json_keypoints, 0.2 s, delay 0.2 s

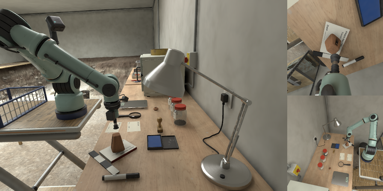R 563 -313 119, 5 -2 -100, 96 -26 5, 40. Camera 705 -981 469, -2 96 -29, 100 1 -5
{"arm": {"points": [557.4, -310.5, 239.1, 534.2, -305.0, 117.8, 592.1, -320.6, 120.8]}}

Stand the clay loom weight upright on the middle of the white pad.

{"arm": {"points": [539.0, -306.0, 295.7, 543.9, -313.5, 172.4, 599.4, -328.0, 190.1]}}
